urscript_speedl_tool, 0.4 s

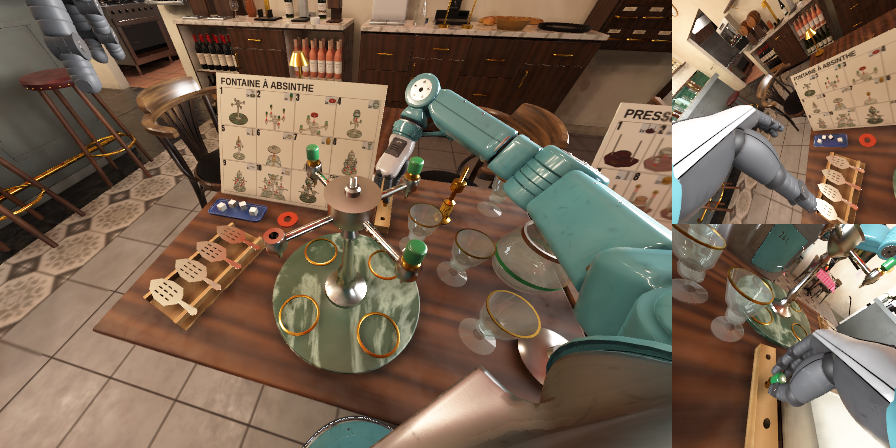R 126 366 427, 0 100 0, -68 0 -73, 10, tips 15 32 124, 24 57 126, 6 57 125. L -224 52 255, 0 100 0, 45 0 -89, 96, tips 15 12 123, 21 -106 124, 4 -106 125. Base. Camera 424, 0 74 67, 100 0 0

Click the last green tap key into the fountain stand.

speedl(in_tool([0.027, 0.089, -0.182, -0.01, -0.02, 0.12]), a=5) # right
rq_move(255) # right
set_thumb([0.000, 0.000, 0.000]) # right
set_index([0.000, 0.000, 0.000]) # right
set_middle([0.000, -0.004, -0.001]) # right
speedl(in_tool([0.000, 0.000, 0.000, 0.00, 0.00, 0.00]), a=5) # left
rq_move(0) # left
set_thumb([0.000, 0.000, 0.000]) # left
set_index([0.000, 0.000, 0.000]) # left
set_middle([0.000, 0.000, 0.000]) # left
set_base([0.000, 0.000, 0.000])
